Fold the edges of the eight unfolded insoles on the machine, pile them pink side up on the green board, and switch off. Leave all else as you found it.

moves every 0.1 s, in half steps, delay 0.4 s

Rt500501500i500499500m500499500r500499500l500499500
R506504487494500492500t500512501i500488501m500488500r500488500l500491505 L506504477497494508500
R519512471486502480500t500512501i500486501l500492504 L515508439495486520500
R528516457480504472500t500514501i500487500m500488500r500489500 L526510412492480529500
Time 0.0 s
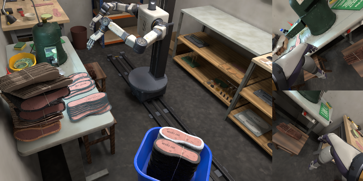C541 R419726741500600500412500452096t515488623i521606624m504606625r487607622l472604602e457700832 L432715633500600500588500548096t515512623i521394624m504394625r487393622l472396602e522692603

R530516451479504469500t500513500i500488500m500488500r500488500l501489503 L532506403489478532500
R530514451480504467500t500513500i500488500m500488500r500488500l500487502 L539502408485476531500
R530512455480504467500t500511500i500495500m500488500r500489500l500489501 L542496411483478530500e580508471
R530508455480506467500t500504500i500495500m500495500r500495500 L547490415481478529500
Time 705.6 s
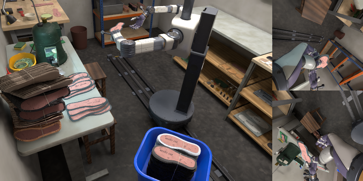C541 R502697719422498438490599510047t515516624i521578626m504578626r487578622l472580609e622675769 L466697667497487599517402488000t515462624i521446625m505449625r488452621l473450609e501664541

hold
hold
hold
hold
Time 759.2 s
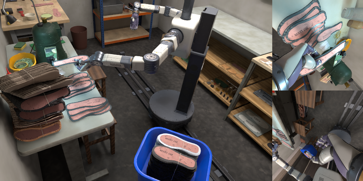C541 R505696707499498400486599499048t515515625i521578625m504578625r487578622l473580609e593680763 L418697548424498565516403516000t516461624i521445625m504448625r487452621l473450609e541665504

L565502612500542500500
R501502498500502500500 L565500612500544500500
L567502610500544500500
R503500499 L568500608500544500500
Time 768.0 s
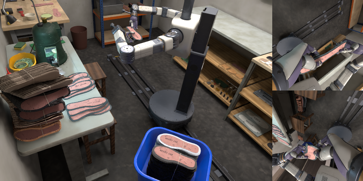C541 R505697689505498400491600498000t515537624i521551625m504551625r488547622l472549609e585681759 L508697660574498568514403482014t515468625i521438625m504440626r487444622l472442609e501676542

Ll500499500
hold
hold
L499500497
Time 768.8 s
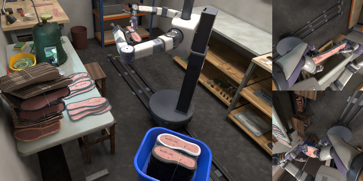C541 R505697689505498400491600498000t515536624i521551625m504551625r488547622l472549609e585681759 L508697660574498568514403482040t515481624i521426625m504426625r487426622l472423609e501676542

L460500431
Rt502513495 L467500419
L473502406
L478500399
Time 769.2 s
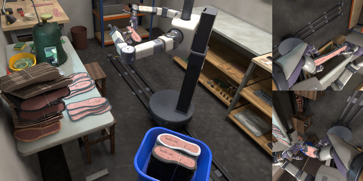C541 R505697689505498400491600498000t515536624i521551625m504551625r488547622l472549609e585682759 L502697654574498568514403482040t515481624i521426625m504426625r487426622l472423609e502675539

L480500398
L482500400e544486452
L488500432e530484468
L495500471e510494491
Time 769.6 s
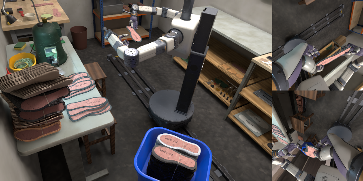C541 R505697689505498400491600498000t515536624i521551625m504551625r488547622l472549609e585682759 L495697636573498568514403482040t515481624i521426625m504426625r487426622l472423609e511674527

hold
hold
hold
hold
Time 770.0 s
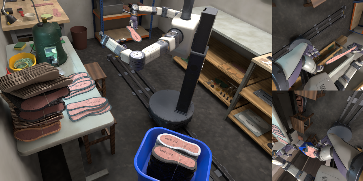C541 R505697689505498400491600498000t515536624i521551625m504551625r488547622l472549609e585681759 L492697619573498568514403482040t515481624i521426625m504426625r487426622l472423609e517672520

hold
B500500503
B500500508
B499501514
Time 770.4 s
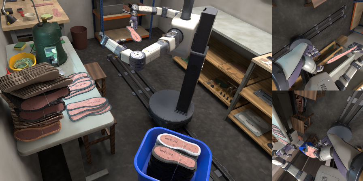C541 R505697689505498400491600498000t515536624i521551625m504551625r488547622l472549609e585681759 L491697619574498568514403482040t515481624i521426625m504426625r487426622l472423609e517673520

B498501520
B498502525
B498502531
R498500499 B497502536
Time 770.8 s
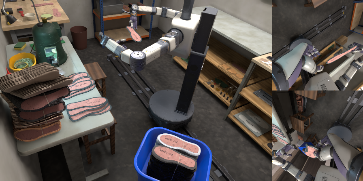C541 R504697688506498400491600498000t515536624i521551625m504551625r488547622l472549609e584681759 L492697618573498568514403482040t515481624i521426625m504426625r487426622l472423609e518673520

B497503541
B497504546
B496504552
B495504557
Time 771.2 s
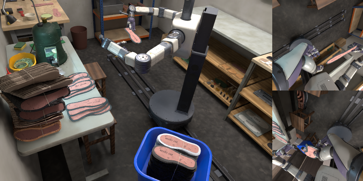C541 R500697679514498401492600497000t515536624i521551625m504551625r488547622l472549609e575681756 L493697608568498573516403483040t515481624i521426625m504426625r487426622l472423609e526673512

B495505561
B495507564
B495508568
B495508572
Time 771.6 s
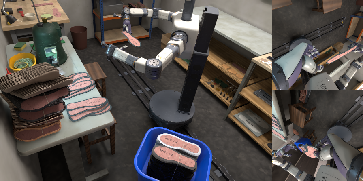C541 R495697662527498404492600496000t515536624i521551625m504551625r488547622l472549609e558681747 L497697590557498582518403486040t515481624i521426625m504426625r487426622l472423609e543673499

B495509574
B495510577
B495511580
B496511583
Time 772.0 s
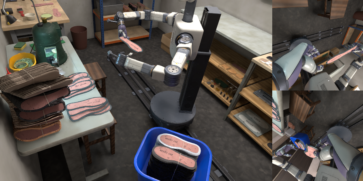C541 R491697635545498411493600495000t515536624i521551625m504551625r488547622l472549609e537681731 L507697565541498591520403489040t515481624i521426625m504426625r487426622l472423609e570673484

B497512585
B497513587
B497514587
B499514588
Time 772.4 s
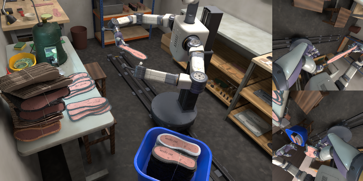C541 R493697602564498423494600493000t515536624i521551625m504551625r488547622l472549609e517681706 L525697538519498598522403494040t515481624i521426625m504426625r487426622l472423609e604673473

B500514588
B500514587
B501514586
B502514587
